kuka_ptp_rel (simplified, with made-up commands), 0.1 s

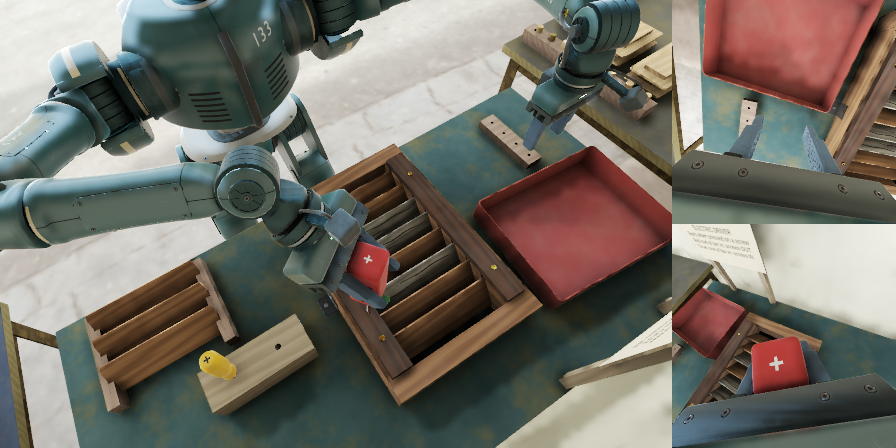R joints 116 28 -102 99 -95 51 -138, 552 2 277, 56 42 -71, 60 -80 1, 42. L joints 108 70 -98 92 -84 99 -158, 451 424 187, 0 1 -100, 0 -100 -1, 56. Torso joints 335. Base. Camera 694 -105 743, -46 19 -87, 51 85 -8

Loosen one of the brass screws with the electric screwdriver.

R: PTP_REL {A1 1.24, A2 1.63, A3 -0.03, A4 4.57, A5 -0.34, A6 -0.15, A7 1.66}
R: GRIP(31.9)
L: PTP_REL {A1 -0.07, A2 0.02, A3 -0.03, A4 0.02, A5 -0.03, A6 -0.10, A7 0.00}
